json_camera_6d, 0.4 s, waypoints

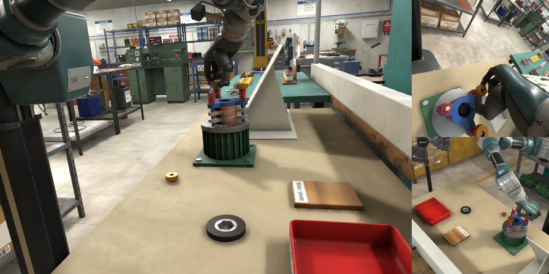R 30 -123 756, 6 96 27, -46 -22 86, 11, tips 19 29 106, 18 66 108, 6 44 63, -10 42 56, -22 41 51. Base. Camera 264, -7 -96 -28
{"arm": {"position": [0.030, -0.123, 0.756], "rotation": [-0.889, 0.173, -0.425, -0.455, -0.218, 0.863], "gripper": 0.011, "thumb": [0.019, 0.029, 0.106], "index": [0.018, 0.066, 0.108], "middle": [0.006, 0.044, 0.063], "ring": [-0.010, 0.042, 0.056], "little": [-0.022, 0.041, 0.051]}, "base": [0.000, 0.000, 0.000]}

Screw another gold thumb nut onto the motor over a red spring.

{"arm": {"position": [0.033, -0.122, 0.753], "rotation": [-0.939, -0.037, 0.341, 0.337, -0.278, 0.899], "gripper": 0.000, "thumb": [0.018, 0.032, 0.105], "index": [0.019, 0.058, 0.105], "middle": [0.006, 0.044, 0.063], "ring": [-0.011, 0.043, 0.055], "little": [-0.022, 0.042, 0.051]}, "base": [0.000, 0.000, 0.000]}
